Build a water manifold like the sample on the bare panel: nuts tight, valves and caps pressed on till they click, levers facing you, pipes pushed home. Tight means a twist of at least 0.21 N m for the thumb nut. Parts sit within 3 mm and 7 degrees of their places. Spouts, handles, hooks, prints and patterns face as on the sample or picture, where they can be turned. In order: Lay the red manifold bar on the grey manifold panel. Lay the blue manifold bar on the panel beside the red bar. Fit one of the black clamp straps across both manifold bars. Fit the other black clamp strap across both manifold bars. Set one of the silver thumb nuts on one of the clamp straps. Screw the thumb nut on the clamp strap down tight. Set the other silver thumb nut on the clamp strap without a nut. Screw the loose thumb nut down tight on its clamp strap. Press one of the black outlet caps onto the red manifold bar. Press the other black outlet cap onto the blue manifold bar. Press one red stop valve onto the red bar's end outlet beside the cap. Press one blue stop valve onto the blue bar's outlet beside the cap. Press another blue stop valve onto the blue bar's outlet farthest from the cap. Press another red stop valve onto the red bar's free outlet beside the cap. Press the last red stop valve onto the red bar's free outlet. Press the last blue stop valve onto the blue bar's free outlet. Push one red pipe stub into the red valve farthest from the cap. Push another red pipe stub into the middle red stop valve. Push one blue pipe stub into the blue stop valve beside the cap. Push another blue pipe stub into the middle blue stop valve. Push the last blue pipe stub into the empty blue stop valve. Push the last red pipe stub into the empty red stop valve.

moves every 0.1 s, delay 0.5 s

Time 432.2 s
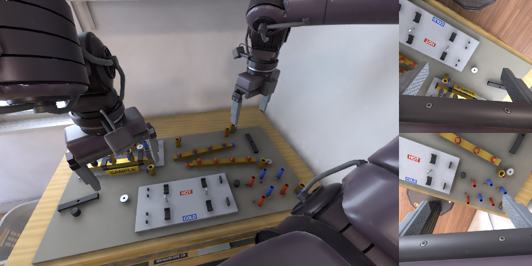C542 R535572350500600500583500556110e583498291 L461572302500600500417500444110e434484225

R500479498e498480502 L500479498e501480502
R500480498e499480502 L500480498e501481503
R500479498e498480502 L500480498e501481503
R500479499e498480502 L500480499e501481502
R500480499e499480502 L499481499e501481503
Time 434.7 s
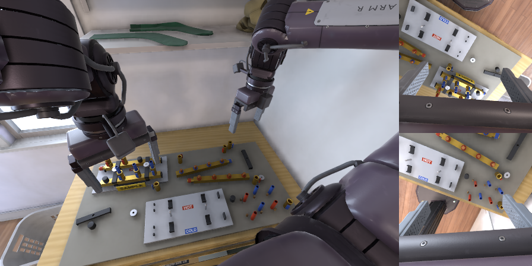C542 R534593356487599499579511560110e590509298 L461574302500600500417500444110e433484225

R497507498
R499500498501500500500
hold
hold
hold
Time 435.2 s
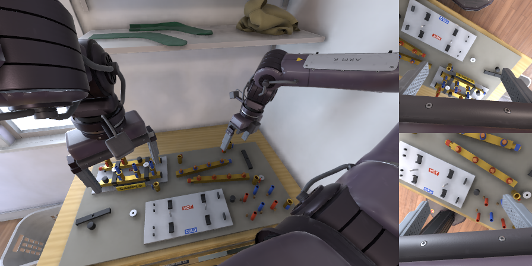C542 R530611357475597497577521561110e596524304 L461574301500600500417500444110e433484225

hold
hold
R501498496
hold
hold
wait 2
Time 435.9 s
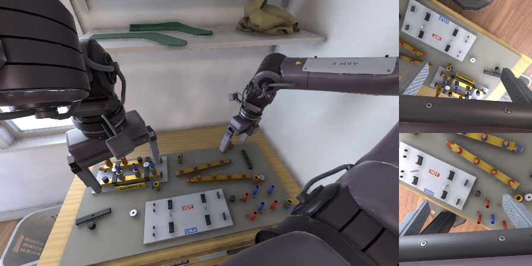C542 R530611357476597498577521561110e597524304 L461574301500600500417500444110e433484225

hold
R500500499
R502501500500500501500
R505503501
R507506501501500502500e505510500
R508509502501501502500e508515499
R508512503501500503500e507516500
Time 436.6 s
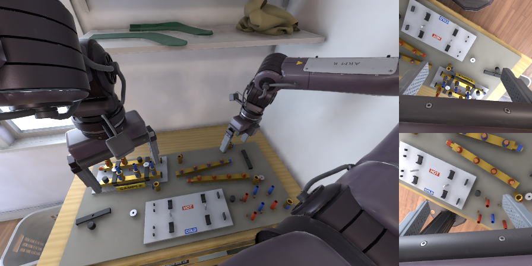C542 R530611357476597498577520561110e597524304 L461574301500600500417500444110e433484225

R508515502500499503500e506517501
R507518502500499503500e507520501
R506522501501498503500e506524502
R504524499501497503500e504524503
R501527498500496503500e504526504
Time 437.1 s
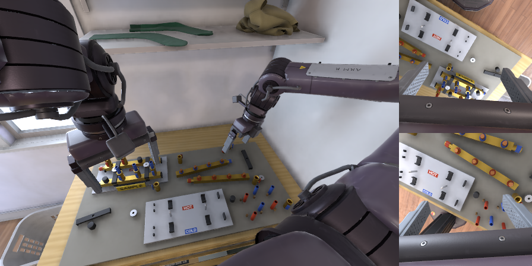C542 R534616359472596499576523561110e600530303 L461574301500600500417500444110e433484225

R497529496500494502500e500529508
R494531496501493502500e498529509
R491532494501491501500e495526511
R488531494501489500500e491524514
R486531493501488500500
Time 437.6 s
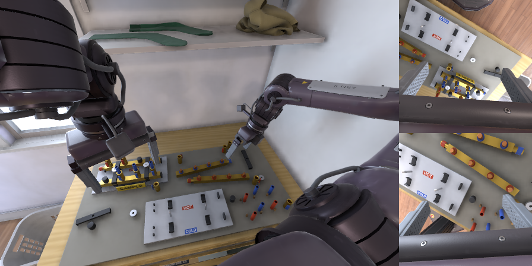C542 R536627360466594498572527564110e603542304 L461574301500600500417500444110e433484225

R485530493502487499500e487521516 Le502501503
R486528493503485497500e485517518
R486525496504484496500e482513519
R488523497503484496500e481510518
R491519500504484495500e480507518
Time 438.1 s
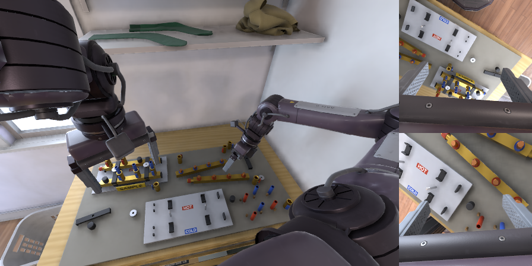C542 R531647358465593492557528577110e600555310 L461574301500600500417500444110e433484225

R494516502505484494500e480503517
R497513504506484493500e481499515
R499509507506485493500e481497515
R501506509506487493500e482495514
R504503511506488493500e484495511
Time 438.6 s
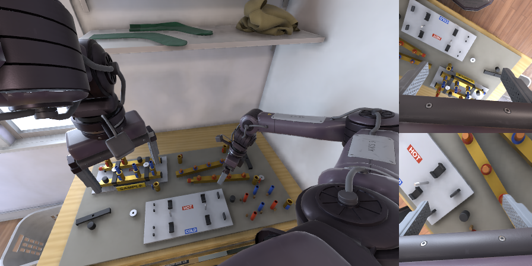C542 R524661357475596488533520592110e591562319 L461574301500600500417500444110e433484225

R505501510505489494500e485494510
R505501510504491494500e486495509
R505500509504493495500e489496507
R505498508503494496500e491494505
R503497505503496497500
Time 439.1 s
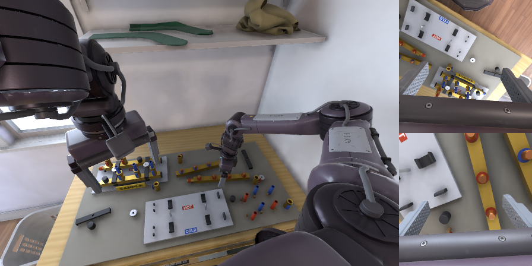C542 R524665361489599493510508599110e582559326 L461574301500600500417500444110e433484225

R502499502
hold
hold
hold
hold
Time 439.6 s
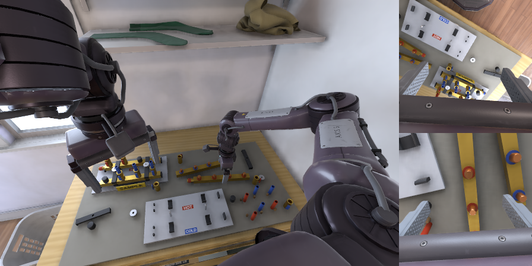C542 R527666367499600499495501600110e577557329 L461574301500600500417500444110e433484225

hold
R499499498
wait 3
R500504500500499499460
R500509501500499499460
R500511500500500500460
R500510500
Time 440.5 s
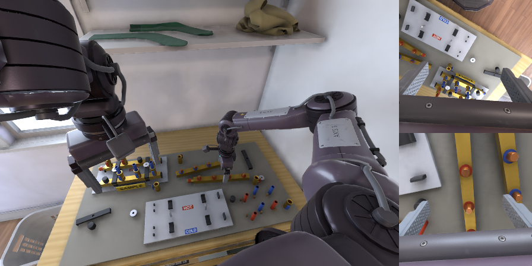C542 R527666367500600500494500600110e577557329 L461574301500600500417500444110e433484225

R500506499501500500460
R500501499501500500460
R500498499500500500469
R500498499
hold
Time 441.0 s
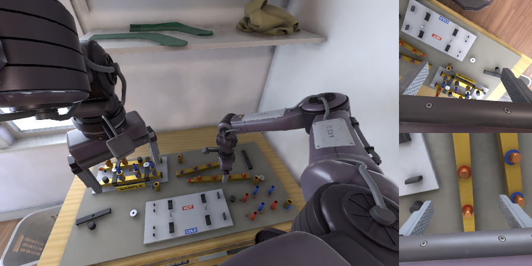C542 R527671368500600500494500600084e575559331 L461574301500600500417500444110e433484225

hold
R500502499
R500506498
R500513498
R500520499
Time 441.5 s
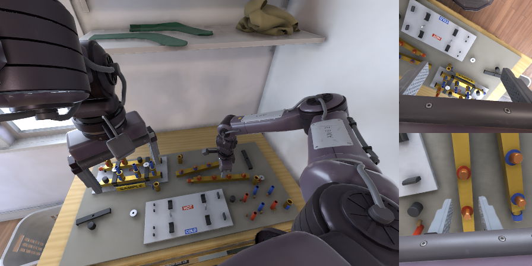C542 R527672368500600500494500600039e575559331 L461574301500600500417500444110e433484225

R500523499
R500522498
R500516498e490506503
R500508499501500500461
hold
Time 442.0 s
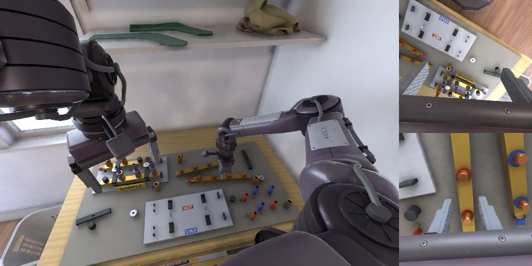C542 R527679368500600500494500600039e572562332 L461574301500600500417500444110e433484225

hold
hold
R500499499
hold
R499498498
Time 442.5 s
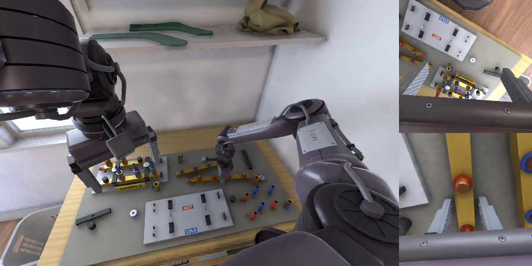C542 R527685368500600500494500600039e569564333 L461574301500600500417500444110e433484225

R496493496
R490485491500499500500
R474469481500498500500
R460456470500497500500
R452458464500496500500e487488506
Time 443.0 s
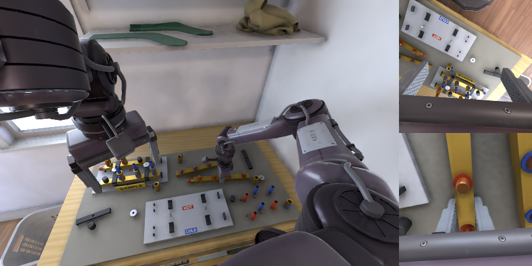C542 R527685368500600500494500600024e569564333 L461574301500600500417500444110e433484225

R450470461500496501500e476492509
R449484461500496501500e468498510
R451496463499496500500e463506509
R457507468499496500500e460511507
R466515473500497501500e464512504
